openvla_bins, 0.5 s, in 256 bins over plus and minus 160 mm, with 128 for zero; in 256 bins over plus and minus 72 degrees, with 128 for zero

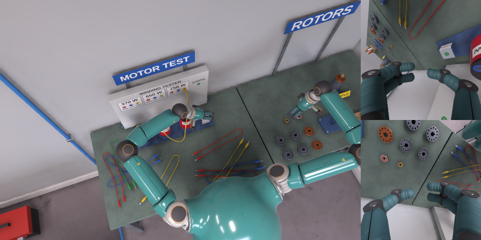R 563 -39 1420, -17 40 90, -69 61 -40, 22, tips 0 -20 129, 12 19 131, -12 19 131. L 139 -21 1482, 61 8 79, -78 -9 62, 22, tips 0 20 129, 12 -19 130, -12 -19 130. Base. Camera 1548, -5 -43 -90

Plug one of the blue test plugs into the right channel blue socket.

148 122 115 132 118 105 45 128 128 128 128 128 128 128 128 128 210 191 136 140 124 176 44 128 128 128 128 128 128 128 128 128 128 128 128
